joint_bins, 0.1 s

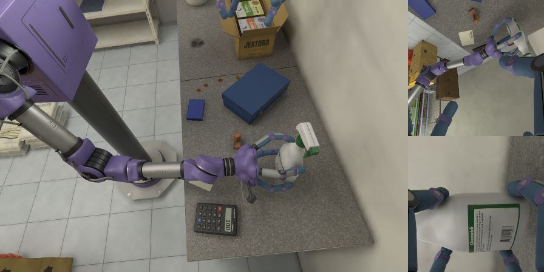R joints 19 16 80 -133 20 4, 849 -353 133, 99 13 -7, -14 70 -70, 132, tips 0 -72 179, 82 -4 179, -3 80 179, -69 -1 179. L joints 89 -12 31 157 157 -20, 711 -51 442, -18 -61 -78, 94 13 -32, 108, tips 0 64 179, 146 0 157, 0 -63 179, -146 0 157. Camera 643 -638 803, -9 49 -86, 100 3 -9

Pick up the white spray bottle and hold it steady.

128 133 135 139 141 117 153 128 128 128 128 128 128 128 128 128 128 128 128 128 128 128 128 128 128 141 128 128 128 128 128 128 128 128 128 128 128 128
